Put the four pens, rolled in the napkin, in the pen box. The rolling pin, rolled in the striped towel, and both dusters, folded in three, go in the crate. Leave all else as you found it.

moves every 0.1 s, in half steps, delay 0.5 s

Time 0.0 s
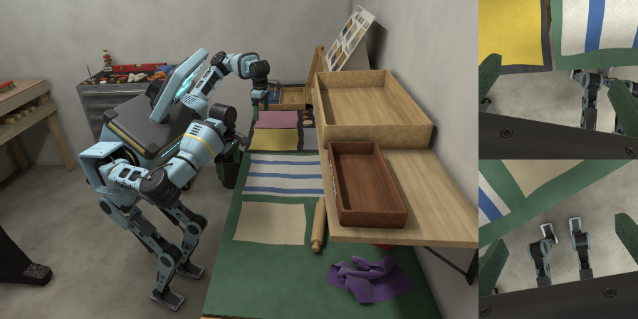C530 R476651496501600500455501411110e426630446 L513647603500600500456500410110e468599667

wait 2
L501500504
L502500512499498498500
L504500517499494498500
L505500525497492497500e489510518
L508502530497492497500e485512523
L507504536496490498500e484520527
L508506540495490497500e482526531
L508510543495488497500e482532534
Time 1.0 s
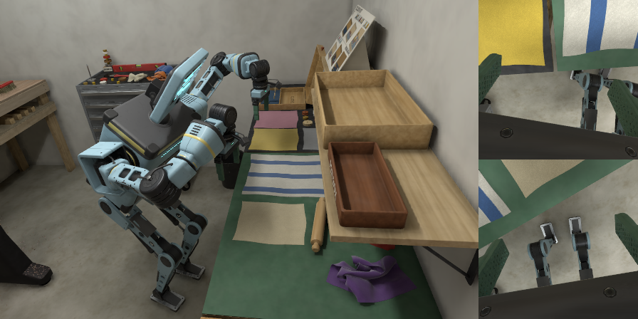C530 R476651496501600500455501410110e426630446 L513647605501600499458500409110e468601669

L506512544495488497500e483536536
L505516543493488498500e485542534
L507522539492490499500e486546533
L507528536492490499500e489554530
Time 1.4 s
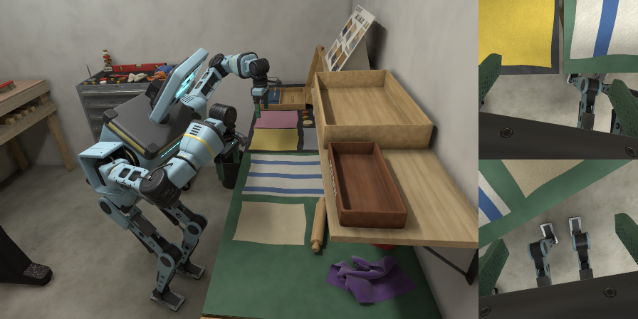C530 R476651496501600500455501410110e426631446 L515648613503600496465498407110e464605674

L505530530492492499500e492558528
L505534522492492499500e497564524
L508536512490494501500e500562518
L508540501490498501500e509566511
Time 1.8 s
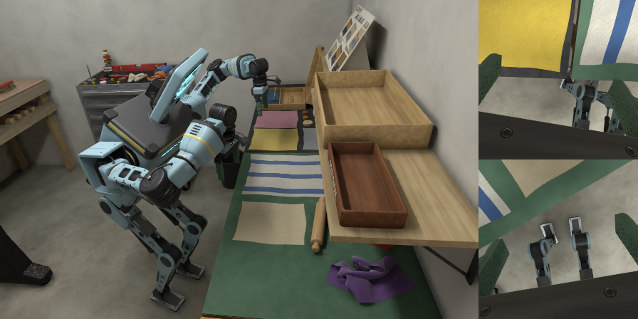C530 R476651496501600500455501410110e426630446 L516651622506599491473493404110e461614682

L508540491492500499500e517570504
L507538478492502499500e523566496
L510534465492506499500e528564489
L511532457493508498500e534560481
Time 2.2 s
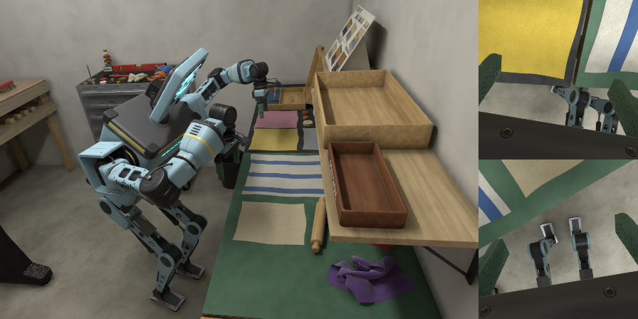C530 R476651496501600500455501410110e426630446 L517658627507599484479486403110e460627687

L511526448495510497500e539552475
L509520440496512495500e542544469
L508512433498514494500e547538463
L508506430499516493500e549530456
